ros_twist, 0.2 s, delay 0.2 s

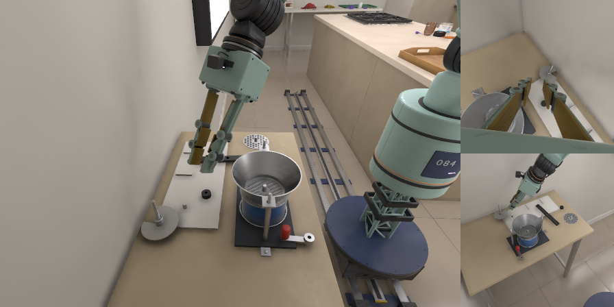R 391 -811 193, 42 -35 -84, -65 -76 -1, 34. Camera 810 -715 527, -80 -6 -60, -6 100 -2

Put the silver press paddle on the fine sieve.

twist: {linear: {x: 0.027, y: -0.126, z: -0.102}, angular: {x: -0.03, y: -0.02, z: -0.05}}
gripper: {position: 0.034}
